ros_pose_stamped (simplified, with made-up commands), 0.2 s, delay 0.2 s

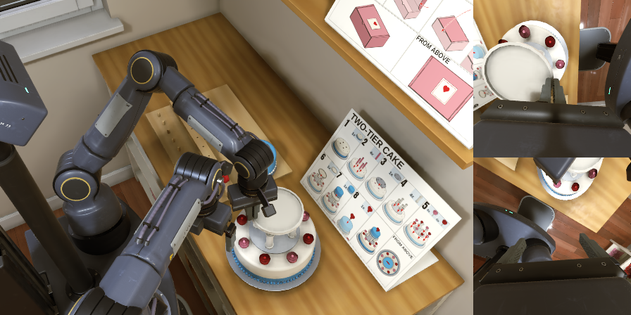R 263 -131 332, 0 0 -100, 57 -82 0, 110. L 411 -75 219, 0 0 -100, -98 18 0, 4. Base. Camera 95 -614 1238, 28 55 -78, 88 -47 -1
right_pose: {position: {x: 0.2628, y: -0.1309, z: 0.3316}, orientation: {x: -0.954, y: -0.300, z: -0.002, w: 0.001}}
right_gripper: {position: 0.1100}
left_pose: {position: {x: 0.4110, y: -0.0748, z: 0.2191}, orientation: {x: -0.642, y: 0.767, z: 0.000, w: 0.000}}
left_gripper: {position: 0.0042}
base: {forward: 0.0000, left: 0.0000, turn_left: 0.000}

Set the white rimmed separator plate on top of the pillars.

right_pose: {position: {x: 0.2628, y: -0.1296, z: 0.3319}, orientation: {x: -0.953, y: -0.302, z: 0.000, w: 0.001}}
left_pose: {position: {x: 0.4104, y: -0.0756, z: 0.2142}, orientation: {x: -0.640, y: 0.769, z: -0.004, w: -0.003}}
left_gripper: {position: 0.0003}
